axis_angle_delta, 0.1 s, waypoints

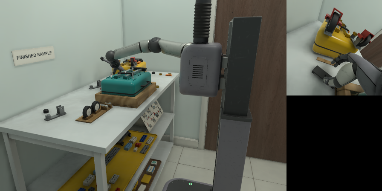R 636 -357 822, 29 -11 -95, -36 -93 0, 42, tips 13 12 104, 20 67 105, 5 67 105, -8 34 55. Base. Camera -35 922 1153, 33 -89 -31, -94 -35 -1

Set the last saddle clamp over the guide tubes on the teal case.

position: -0.1 0.0 -1.9; rotation: 0.11 0.24 0.97 1.1; gripper: 4.0; thumb: 0.0 0.3 0.0; index: 0.0 -0.2 0.0; middle: 0.0 -0.2 0.0; ring: 0.0 0.0 -0.1
base: 0.0 0.0 0.0
